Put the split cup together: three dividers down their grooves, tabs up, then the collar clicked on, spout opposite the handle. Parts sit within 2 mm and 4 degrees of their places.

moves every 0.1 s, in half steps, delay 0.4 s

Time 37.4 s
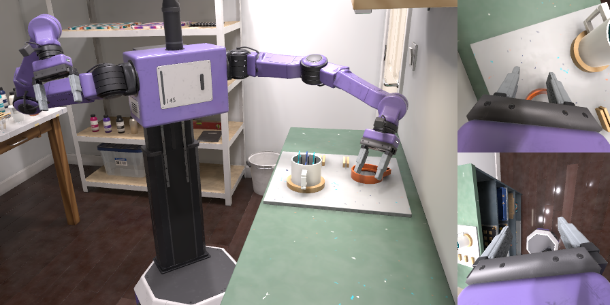C522 R384571527517590460403521507094e332580591 L601633521458583462432500573056e579570610

L510528535
L503534515502502501500
L501532506
hold
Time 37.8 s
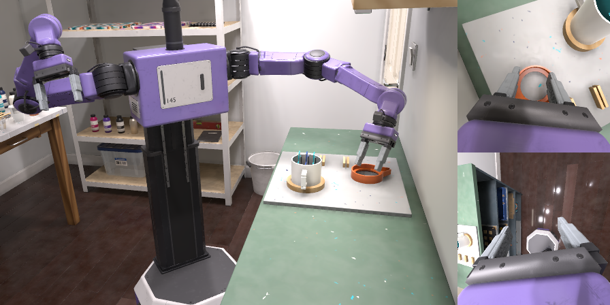C522 R384571527517590460403521507094e332580591 L605633533459583463434501575056e584568623

L500510500
hold
hold
L500500500
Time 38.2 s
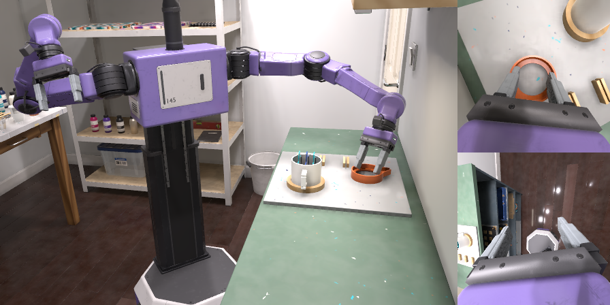C522 R384571527517590460403521507094e332580591 L607638538458583464434500576056e584570625

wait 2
L500500500500500500513
hold
L500500500
hold
L500496500500498500500
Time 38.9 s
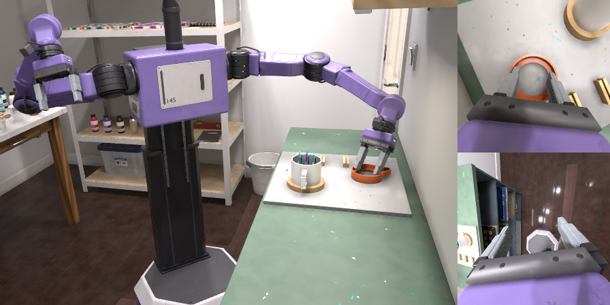C522 R384571527517590460403521507094e332580591 L607639538458583464434500576056e584570625

L500486500500492500500
L501466498500482500500
L498442496500468500500
L488426495500458500500
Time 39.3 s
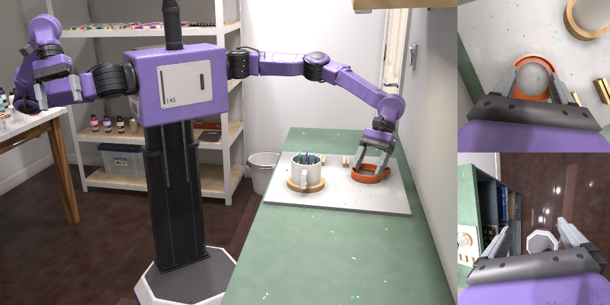C522 R384571527517590460403521507094e332580591 L607639538458583464434500575067e584570625

L472422493500454500500
L454424490500452500500
L436430486500450500500
L423432486500450500500
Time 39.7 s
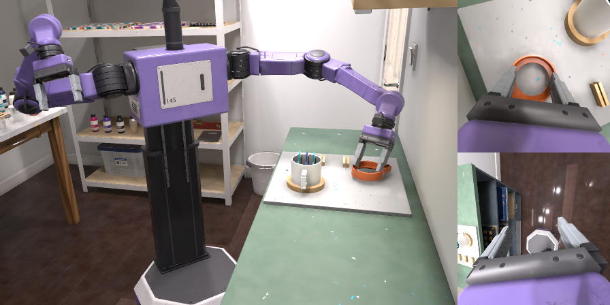C522 R385571527517590460403521507094e332580591 L607635538461583461429500570067e585568628

L416436485500450500500
L415440486499450502500
L415446486499450502500
L417456488499450502500
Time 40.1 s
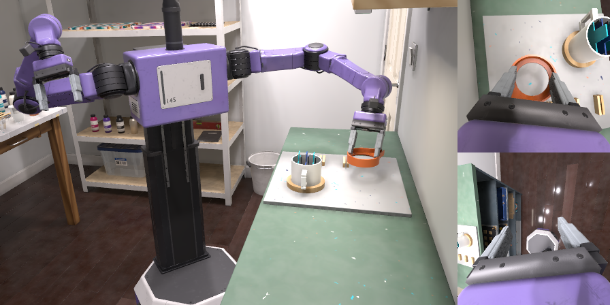C522 R384571527517590460403521507094e332580591 L602624536471583453415500552067e586563640

L417468488500450500500
L417480488500450500500
L419488487499450502500
L421496489499450502500
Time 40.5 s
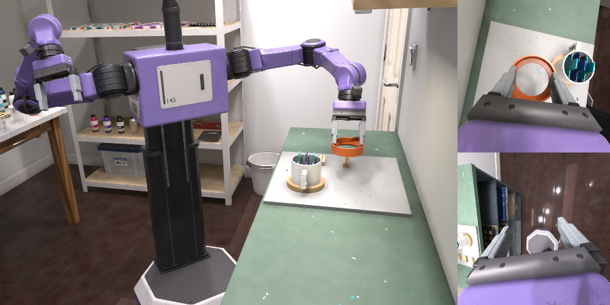C522 R384571527517590460403521507094e332580591 L588613534488583446403500523067e586560647

L422498490499450502500
L427504491500454500500
L437508492500460500500
L453514494500470500500
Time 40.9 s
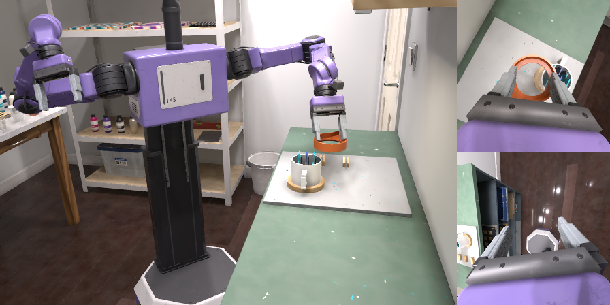C522 R384571527517590460403521507094e332580591 L574609532503583445400501495067e585557645

L469520497500478500500
L483520499
L492516501
L499508502
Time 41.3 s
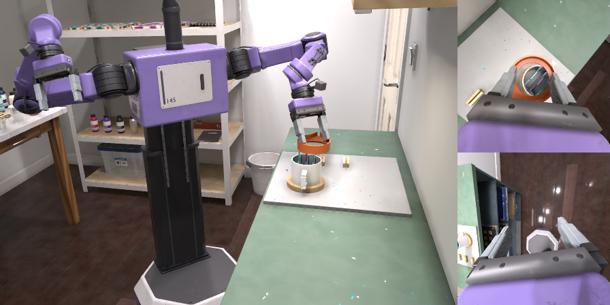C522 R384571527517590460403521507094e332580591 L562609530517583447405500470067e585553637

hold
hold
hold
hold
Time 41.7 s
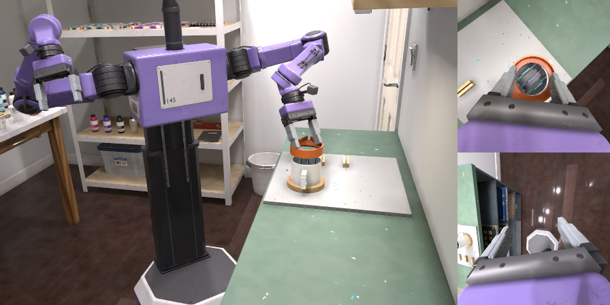C522 R384571527517590460403521507094e332580591 L558612530522583449408500461068e584552632

hold
L500502500
L501506498499504502500
L501510498499506502500
L501512498499508502500
L500514497500508500500
L498514499500508500500
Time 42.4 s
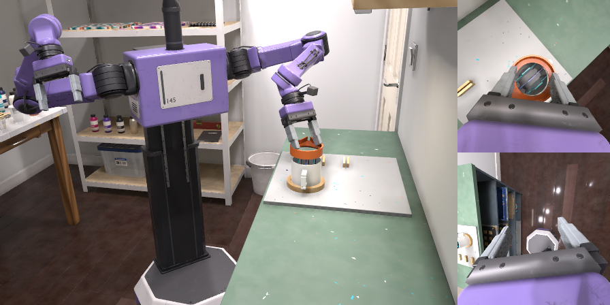C522 R384571527517590460403521507094e332580591 L558612530522583449408500461068e584552632

L498514499
L500514500502504501500
L500514500
L500514500
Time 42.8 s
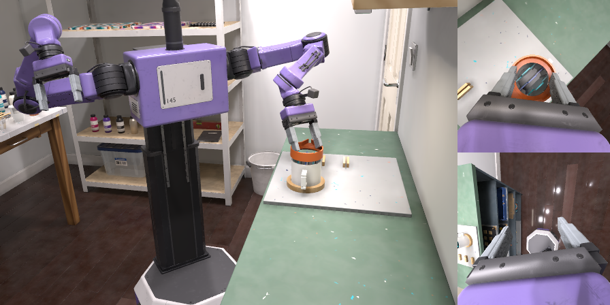C522 R384571527517590460403521507094e332580591 L559614530519583448406500465068e584553632

L500514500
L500512500
L500512500
L500514500
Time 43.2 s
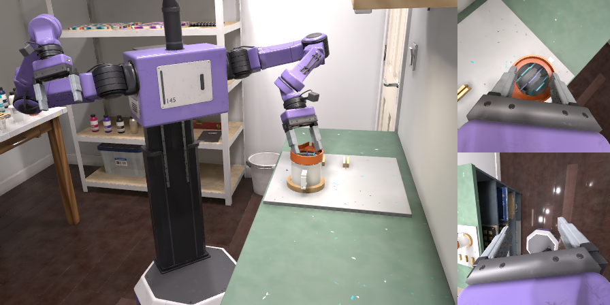C522 R384571527517590460403521507094e332580591 L558617530518584448406499467068e584554632

L500514500
L500516500
L500520500
L500524500
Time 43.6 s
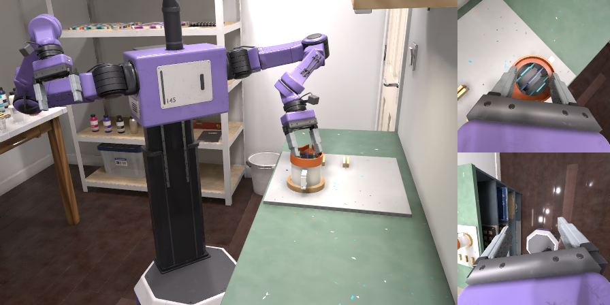C522 R384571527517590460403521507094e332580591 L558619530518584448406499467068e584555632

L500528500502500501500
L500532500
hold
L500524500
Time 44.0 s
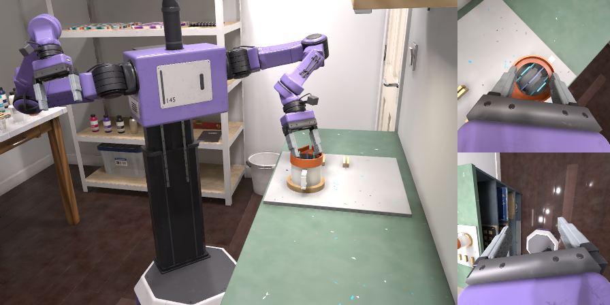C522 R384571527517590460403521507094e332580591 L558619530518583447406500467068e585555632

L500520500
L500514500
L500508500
L500504500
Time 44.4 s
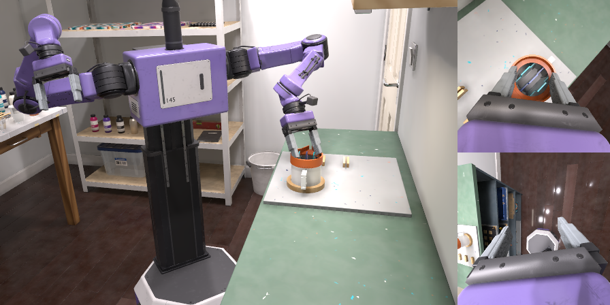C522 R384571527517590460403521507094e332580591 L558620530519582445406500467067e585556632

L500498500
L500496500
hold
L500496500
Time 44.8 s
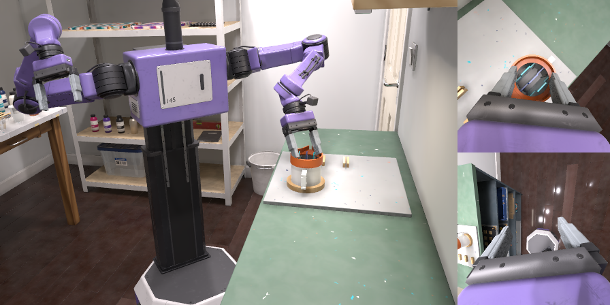C522 R384571527517590460403521507094e332580591 L558620530518582446406499467067e585555632

hold
hold
hold
hold
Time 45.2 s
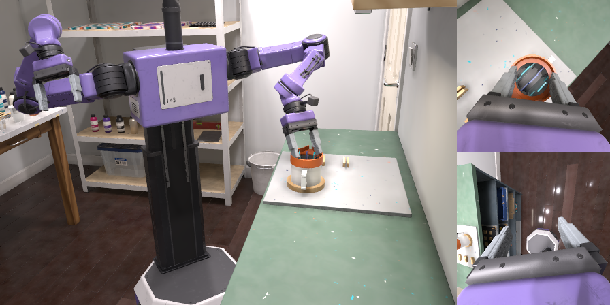C522 R384571527517590460403521507094e332580591 L558619529518583447406499467067e585555632

L500502500
L500506500
hold
hold
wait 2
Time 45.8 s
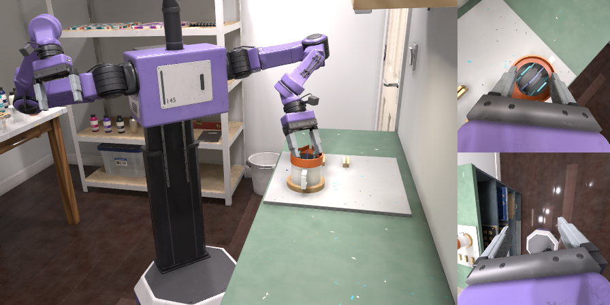C522 R384571527517590460403521507094e332580591 L558619529518583448406499467067e585555632

L500504500502500501490
L500504500502500501490
hold
hold
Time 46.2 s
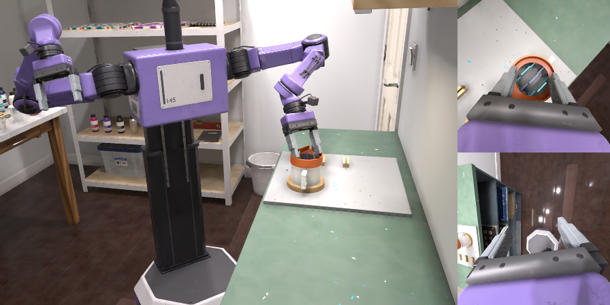C522 R384571527517590460403521507094e332580591 L558619530518583447406499467067e585555632

L500492500
L500476500
L499448504500500500503
L496418515500500500503
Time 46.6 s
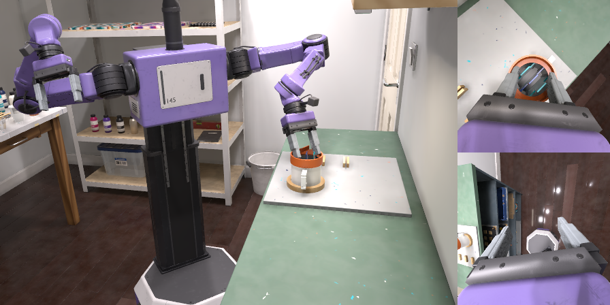C522 R384571527517590460403521507094e332580591 L558620530518583448406499467057e585555632

L488402537
L477404565
L468416585
L466430591
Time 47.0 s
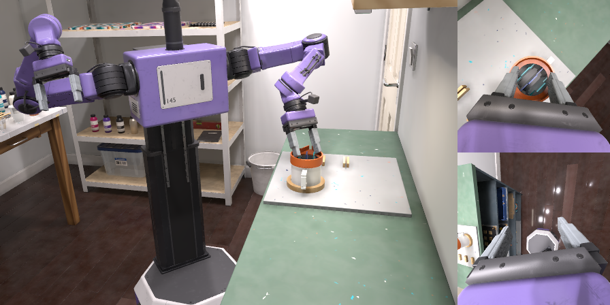C522 R384571527517590460403521507094e332580591 L558617530518583448406499467060e584554632

L470446579
L478462560
L488478537
L493490518
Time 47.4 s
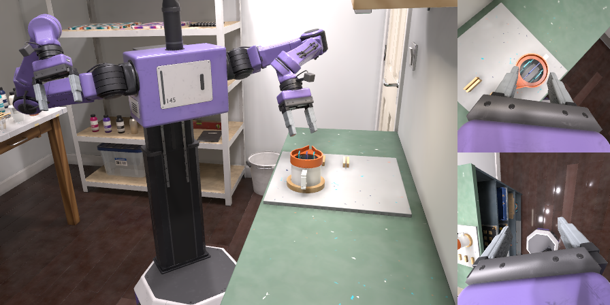C522 R384571527517590460403521507094e332580591 L556602538518583447406499467060e584551641

L496496507
hold
hold
hold
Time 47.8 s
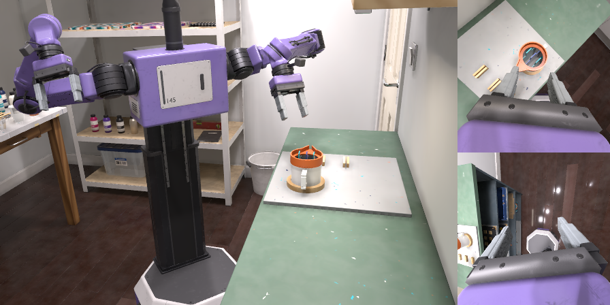C522 R384571527517590460403521507094e332580591 L551594549518583447406499467060e584552650

hold
hold
hold
hold
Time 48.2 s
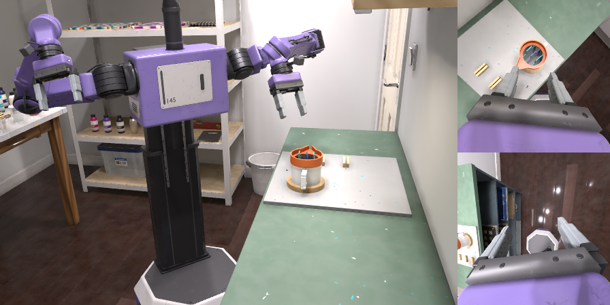C522 R384571527517590460403521507094e332580591 L551594550518583448406499467060e584552651

hold
hold
hold
hold
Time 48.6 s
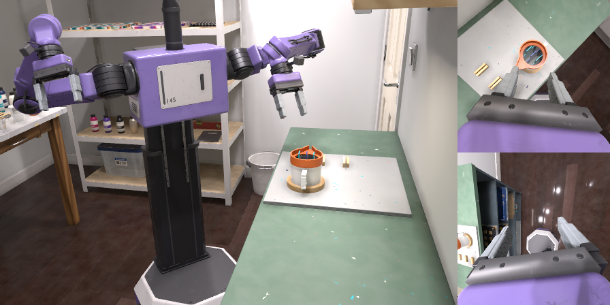C522 R384571527517590460403521507094e332580591 L551594550518583448406499467060e584552651

hold
hold
hold
hold
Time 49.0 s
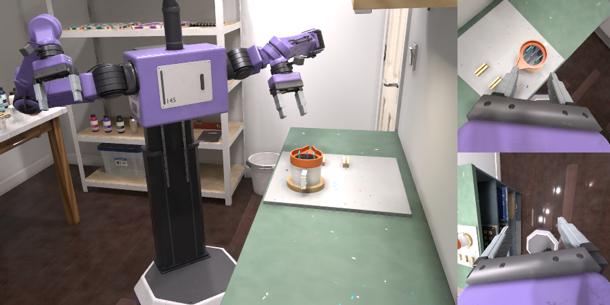C522 R384571527517590460403521507094e332580591 L551594550518583448406499467060e584552651

done
